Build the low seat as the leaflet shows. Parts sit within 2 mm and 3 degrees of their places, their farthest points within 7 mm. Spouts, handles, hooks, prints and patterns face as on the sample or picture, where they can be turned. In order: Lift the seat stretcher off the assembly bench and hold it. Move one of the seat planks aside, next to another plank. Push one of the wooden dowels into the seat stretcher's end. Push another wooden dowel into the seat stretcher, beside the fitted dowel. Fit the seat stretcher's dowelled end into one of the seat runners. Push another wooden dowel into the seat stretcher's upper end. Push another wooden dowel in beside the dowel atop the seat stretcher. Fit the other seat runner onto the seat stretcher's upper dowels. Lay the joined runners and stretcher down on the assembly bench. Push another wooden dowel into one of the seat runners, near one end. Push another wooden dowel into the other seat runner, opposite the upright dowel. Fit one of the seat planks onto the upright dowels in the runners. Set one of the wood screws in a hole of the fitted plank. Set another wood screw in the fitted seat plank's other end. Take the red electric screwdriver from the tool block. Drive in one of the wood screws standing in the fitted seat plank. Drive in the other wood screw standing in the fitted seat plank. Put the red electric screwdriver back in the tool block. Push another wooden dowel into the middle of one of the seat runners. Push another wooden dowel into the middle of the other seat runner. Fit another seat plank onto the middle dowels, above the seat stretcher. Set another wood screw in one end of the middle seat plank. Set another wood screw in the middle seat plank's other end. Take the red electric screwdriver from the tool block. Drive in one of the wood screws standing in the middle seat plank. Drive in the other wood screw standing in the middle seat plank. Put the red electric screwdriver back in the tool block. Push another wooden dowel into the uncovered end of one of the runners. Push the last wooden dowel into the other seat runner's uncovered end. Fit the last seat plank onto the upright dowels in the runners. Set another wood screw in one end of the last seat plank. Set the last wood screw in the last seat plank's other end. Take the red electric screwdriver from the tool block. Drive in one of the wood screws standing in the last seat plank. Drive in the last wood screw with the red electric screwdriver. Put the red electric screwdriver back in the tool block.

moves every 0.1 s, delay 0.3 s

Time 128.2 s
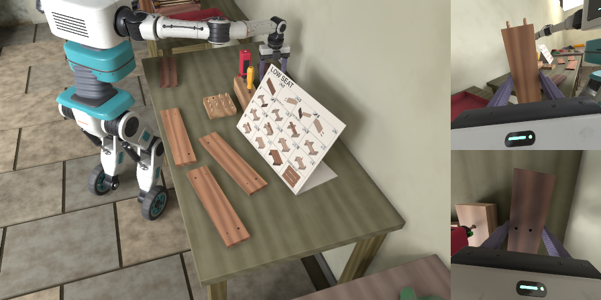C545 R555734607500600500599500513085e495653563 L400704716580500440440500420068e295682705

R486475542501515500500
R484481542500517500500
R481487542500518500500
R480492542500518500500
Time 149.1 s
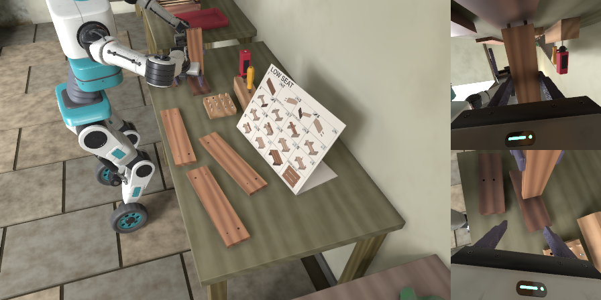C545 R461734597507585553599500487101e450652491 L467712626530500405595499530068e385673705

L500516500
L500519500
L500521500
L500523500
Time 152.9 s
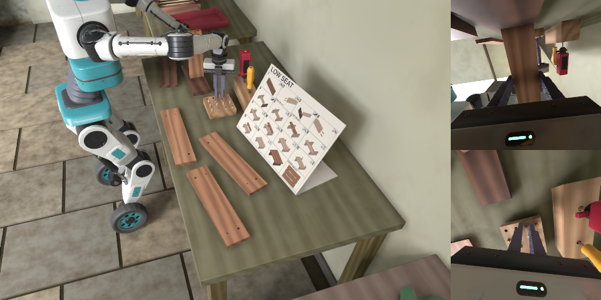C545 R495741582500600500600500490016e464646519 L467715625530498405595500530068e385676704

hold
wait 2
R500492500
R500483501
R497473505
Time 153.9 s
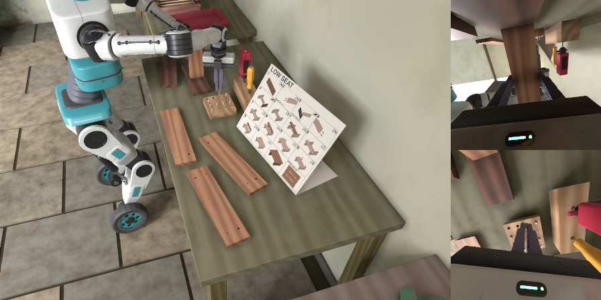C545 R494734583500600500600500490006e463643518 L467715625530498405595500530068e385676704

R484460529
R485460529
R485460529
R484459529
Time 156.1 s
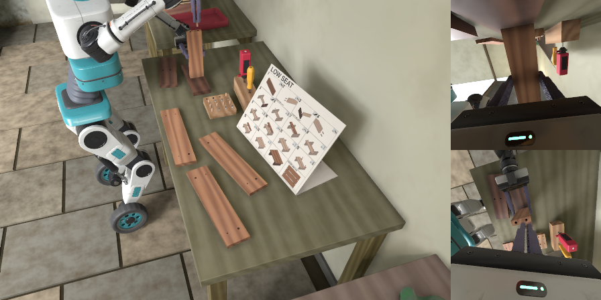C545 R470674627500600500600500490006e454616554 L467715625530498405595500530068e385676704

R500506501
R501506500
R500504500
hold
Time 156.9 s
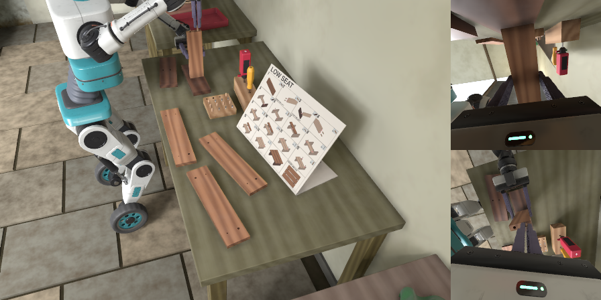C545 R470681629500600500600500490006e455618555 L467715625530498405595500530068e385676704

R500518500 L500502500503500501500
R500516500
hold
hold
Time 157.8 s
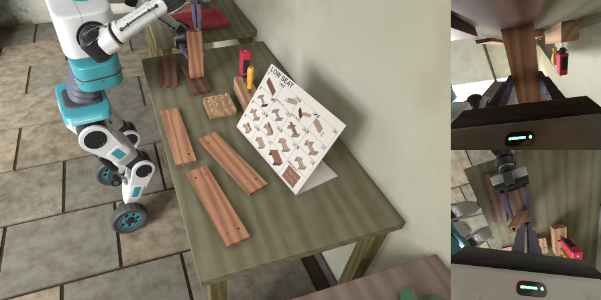C545 R471684629501600500599499490006e456620555 L467715626530498405595500530068e385676704

hold
hold
R500498500
R500490500
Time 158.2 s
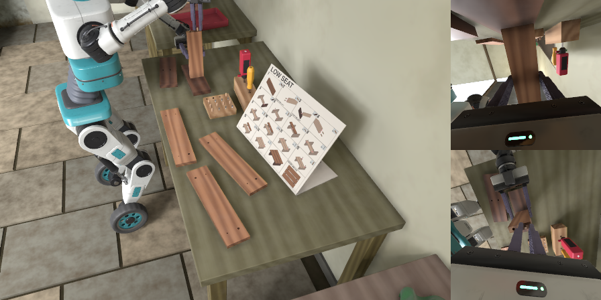C545 R470684629500600500599500490016e456620555 L467715626530498405595500530068e385676704

R501484497
R508487486501502499500
R516495474502505499500e503495471
R519510468503506500500e506501464
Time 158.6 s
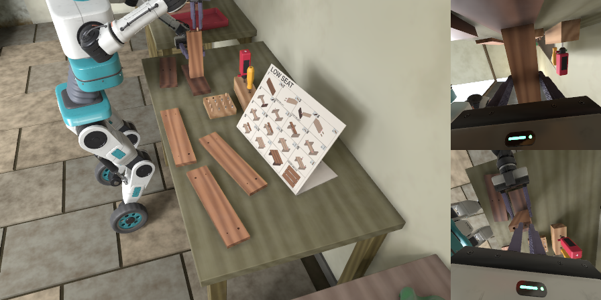C545 R470682629500600500599500490016e456619555 L467715625530498405595500530068e384676704

R518523468503506500500
R519532468502506499500
R519534467502506499500
R519534467503506499500
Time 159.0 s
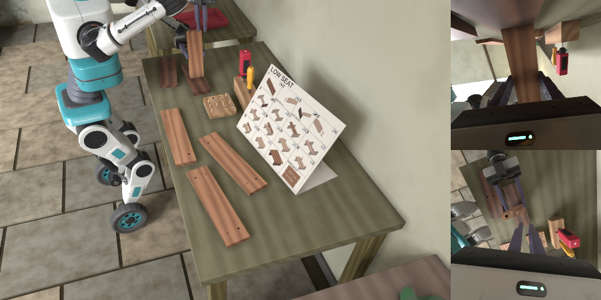C545 R476681619501600503599499484016e457618544 L467715626530498405595500530068e385676704

R519534466503506499500
R519534467502507500500
R519534467502507500500
R519534467502506499500
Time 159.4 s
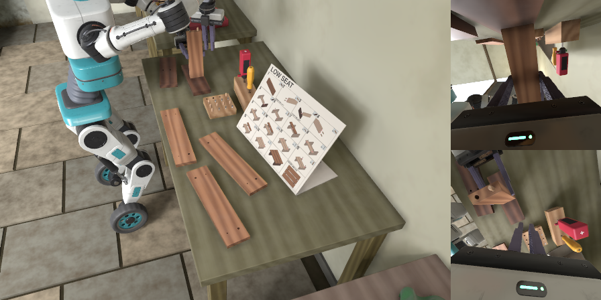C545 R485697603503600507597499474016e460625528 L467715625530498405595500530068e385676704

R519534466503506499500e495516471
R519534466503506499500
R520533467502506499500
R519534467502506499500
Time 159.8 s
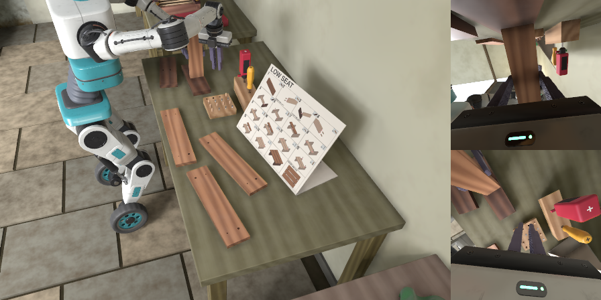C545 R494712588505599511593499465016e460634515 L467715625530498405595500530068e384676704

R519533469502506499500
R515524476502505499500
R509515485501503499500
R504507493
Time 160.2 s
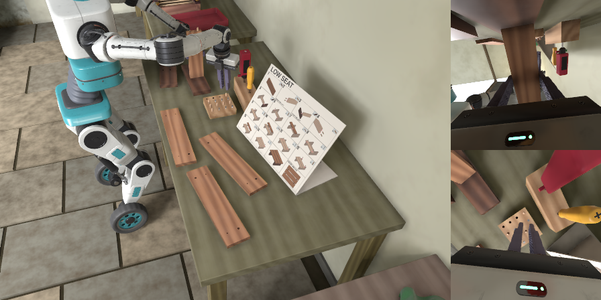C545 R501725575507599514590500457016e457641504 L467715626531498405595500531068e384676704

hold
hold
hold
hold
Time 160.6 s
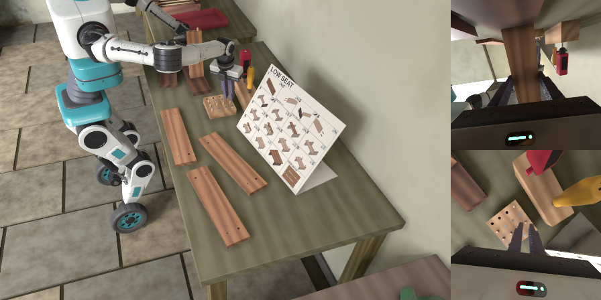C545 R505733568508598515588500453016e456645500 L467715625531498405595500531068e384676704

R500500500
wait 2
R501503502
R502507504
R502511504
R502513504
R502513503
R501511501
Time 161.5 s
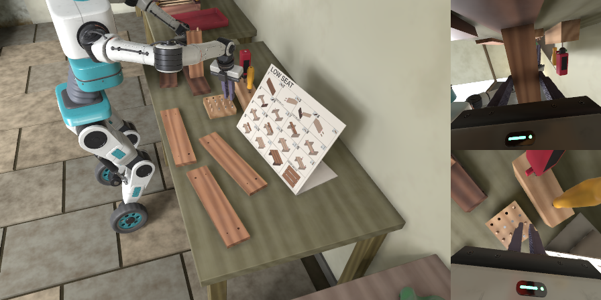C545 R506734568508598515588500453016e457646501 L467715625531498405595500531068e384676704

R500506500
R500502500501500500500
hold
R500500500500500500484
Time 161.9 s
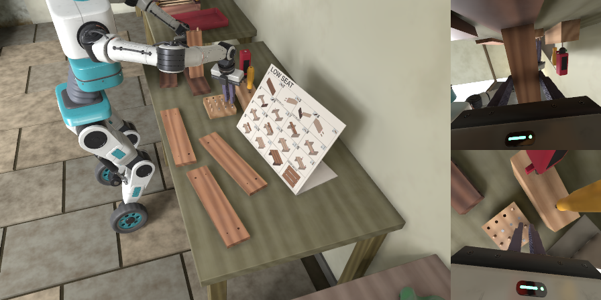C545 R506739570508599515588500453016e458648503 L467715625531498405595500531068e384676704

hold
hold
hold
hold
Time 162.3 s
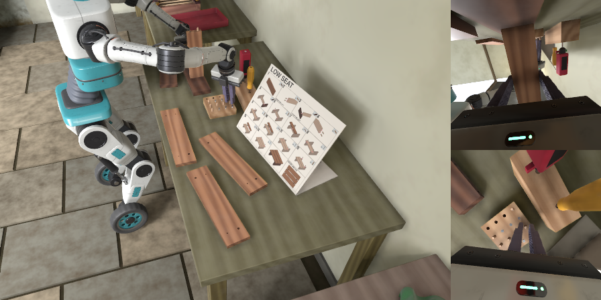C545 R506740570508598516588500453016e458648503 L467715626531498405595500531068e384676704

hold
hold
hold
R500492500e499493500
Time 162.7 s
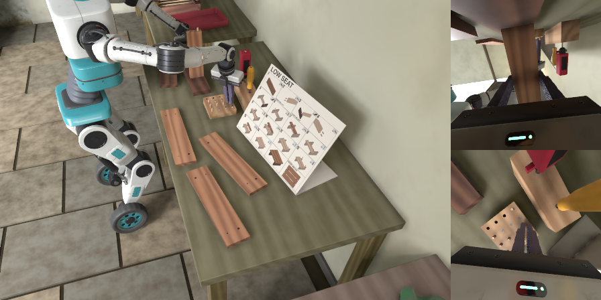C545 R506740570508598515588500453006e458648503 L467715625531498405595500531068e384676704

R499483501
R495473507
R489467513
R482464521
R477464528
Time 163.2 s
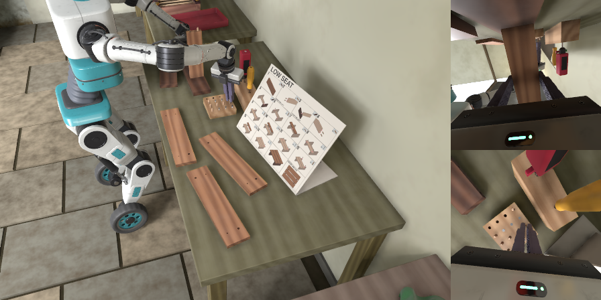C545 R506736570509598516588500453006e458646503 L467715626531498405595500531068e384676704

R475465531
R474465531e502480515
R474466531e501479516
R474465531e501480519
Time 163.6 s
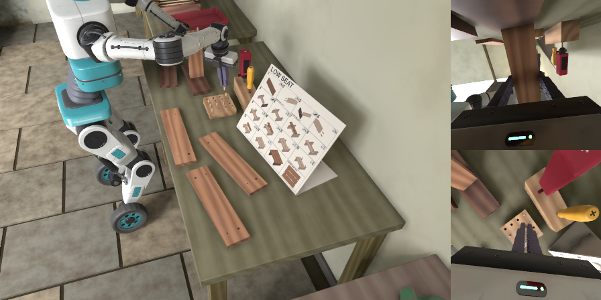C545 R499721579509598515588499453006e457640504 L467715625531498405595499531068e384676704

R474465531e500479520
R475465531
R475465531
R475465531
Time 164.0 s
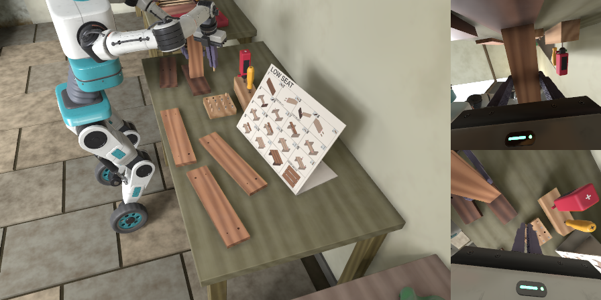C545 R489707591509598515588499453006e458631511 L467715625531498405595499531068e384676704

R475465531
R474465531
R474467531
R475470530e490480528
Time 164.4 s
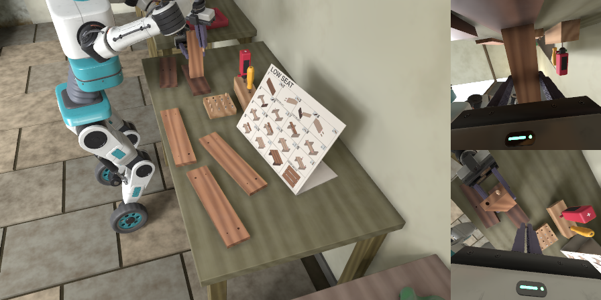C545 R476690606509598515588499453006e457622522 L467715626531498405595499531068e384676704

R480482524
R486494516
R494500508
hold
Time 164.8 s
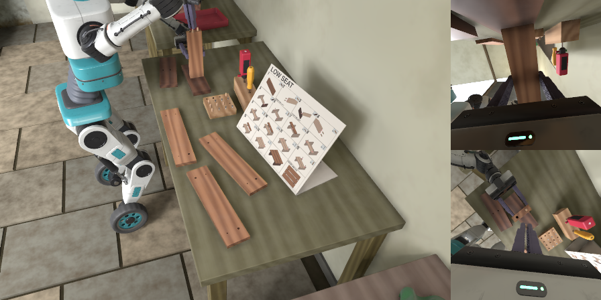C545 R466677618509598515588500453006e454613534 L467715626531498405595499531068e384676704

hold
hold
hold
R502508504
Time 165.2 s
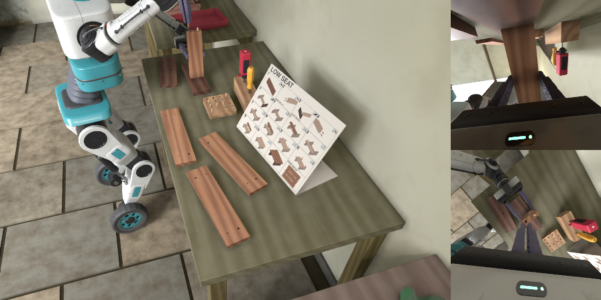C545 R461673624508598515588500453006e453611538 L467715626531498405595499531068e384676704

R504515507
R503514505
R501510501
R500507500
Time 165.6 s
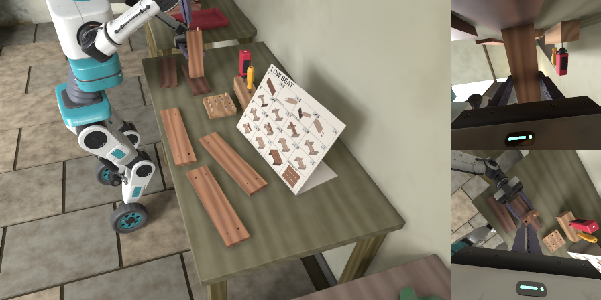C545 R461675624508598515588500453006e453612539 L467715626531498405595499531068e384676704

R501506500
R501504500
hold
hold
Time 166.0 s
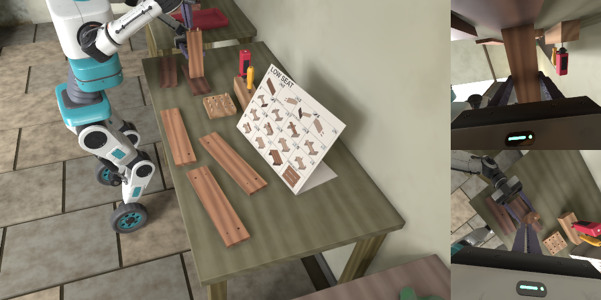C545 R462679626508598515588500453006e454613540 L467715626531498405595499531068e384676704

R500507500
R500513500
R501516500
R501517500500500501500
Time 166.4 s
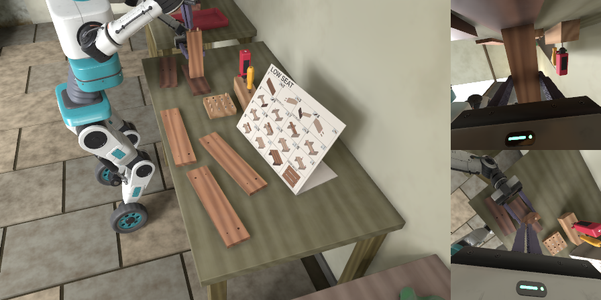C545 R462680626509598516588500453006e455614540 L467715625531498405595499531068e384676704

R501515500
hold
hold
R500507500
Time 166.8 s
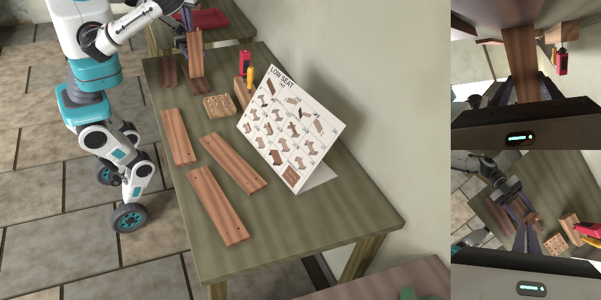C545 R462683626509598516588500453006e455615540 L467715626531498405595500531068e385676704

R500502499498500501510
R500500499
hold
R500500500
R500498501 L500502501
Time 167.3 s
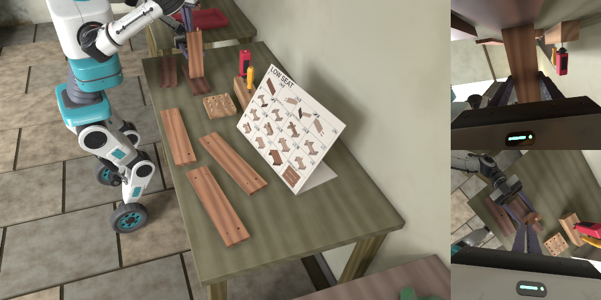C545 R462683626509598516588500453006e455615540 L467715626531499405595500531068e384676704

R500491500 L499499505
R499484499501499500500 L496493510
R492483495503495499500e496493487 L489482517502502501500
R486488490505491499540e497496476 L481471522501504500500
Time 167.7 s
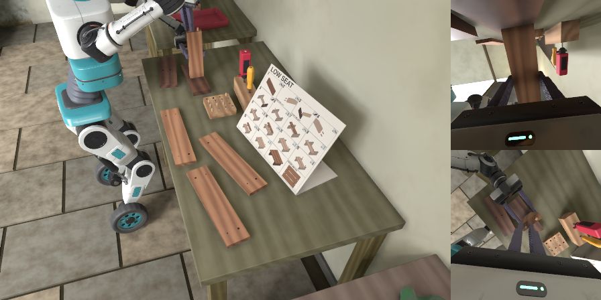C545 R462683626508598515588500453016e455615540 L467715626531499405595500531068e384676704

R481504486508488499540 L471469527499506499500
R479522485509487499540 L463475531498507499500e476481518
R480533486508488499540 L460483534498508500500e477484515
R482539488506489499540 L461487534498509500500
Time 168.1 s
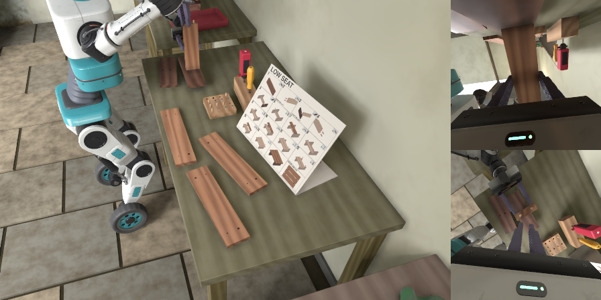C545 R458677623508597522592501461016e454613535 L461707634527502404596500527068e380669710

R484543489506489499540 L470491526499507499500
R484545488506490499539 L481494516499504497500
R484545487506490499500 L491496507500502491500
R484545488506490499500e504526482 L498498502501501482500
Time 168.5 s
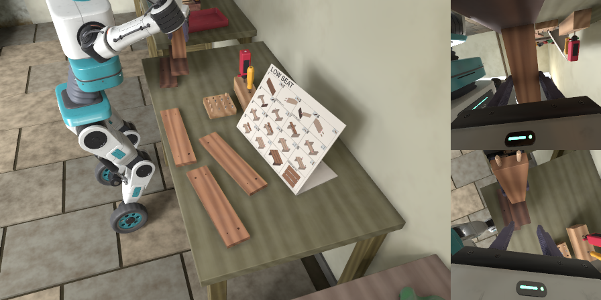C545 R449692617505594534598503479072e456621521 L444701649515501401599501515068e370662717

R483545488507490499500e501524483 L500499500503501471500
R483545488507490499500e501529482 L500499499504500463500
R483545488506490499500e501532484 L500499500505500460500
R484543489506490499500e499530488 L500499500505500459500
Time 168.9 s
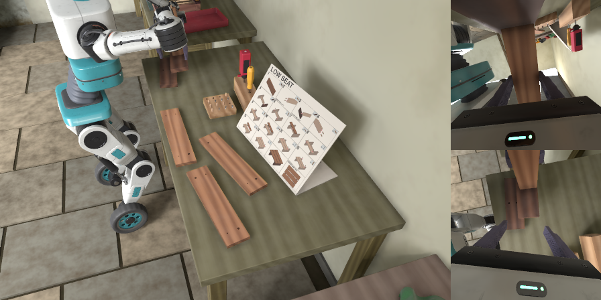C545 R442712612500590543600502495101e459633512 L440700652513500401597480512068e366662718

R488532491504492499500 L500499500504500459500
R492519494503495499500 L499498499504500459500
R496509497 L499499500505500459500e496505500
L500499500506500458500
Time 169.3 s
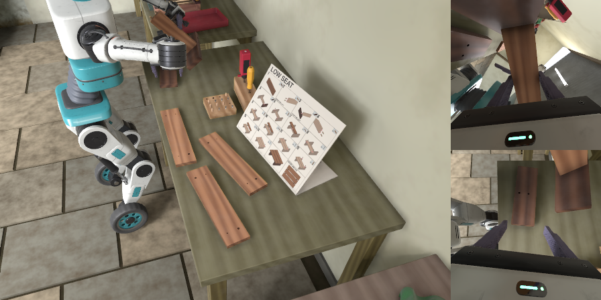C545 R435731607494586551600501510101e459646505 L441700652513500401568427509068e364666718

L500499500506500458500
L500499500505500458500
L500499500505500458500
L500499500505500458500
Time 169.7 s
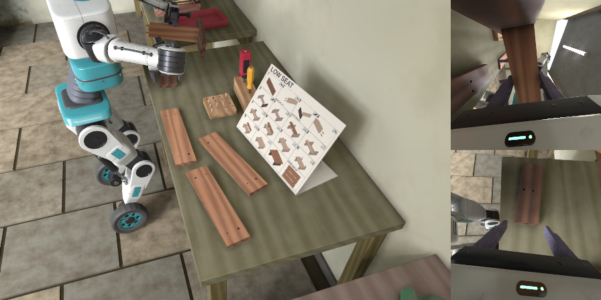C545 R434735606493585553599500513101e458650503 L440700651513500401512401501068e363670718

L500499500505500458500e498506499
L500499499505500458500
L500499499505500458500
L499499499505500458500
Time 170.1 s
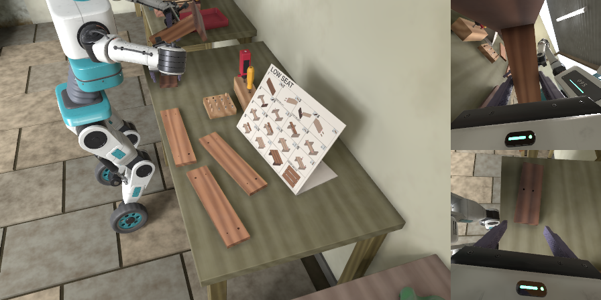C545 R434735606493585553599500513101e458650503 L440700652513500401451413494068e361675718

L500499500505499459500
L500499500505499461500
L500499500504500470500e499503499
L500498500502500482500
